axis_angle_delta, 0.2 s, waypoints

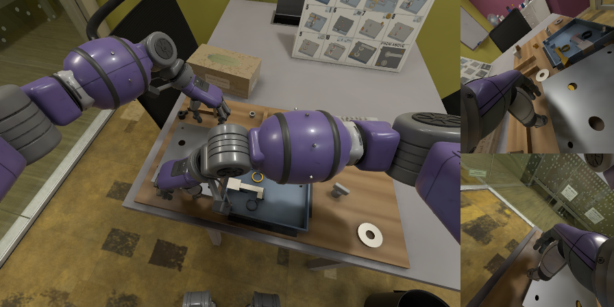R 347 114 782, 3 3 -100, 10 99 4, 45, tips 15 17 125, 24 77 126, 7 77 125, -10 40 66. L 573 61 789, 3 1 -100, 10 100 1, 46, tips 15 -17 124, 24 -77 125, 6 -77 125, -10 -40 66. Base. Head 0 58. Camera 170 0 1246, 53 0 -85, 0 -100 0

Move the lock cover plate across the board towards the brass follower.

right position: 1.1 -0.1 -1.6; rotation: 0.45 0.00 -0.89 1.1; gripper: 4.5; thumb: 0.0 0.0 0.0; ring: 0.0 0.0 0.0
left position: -0.7 0.1 -1.8; rotation: -0.91 -0.28 0.31 0.5; gripper: 4.6; thumb: 0.0 0.0 0.0; index: 0.0 0.0 0.0; middle: 0.0 0.0 0.0; ring: 0.0 0.0 -0.1
base: 0.0 0.0 0.0
head: 0.4 -0.7
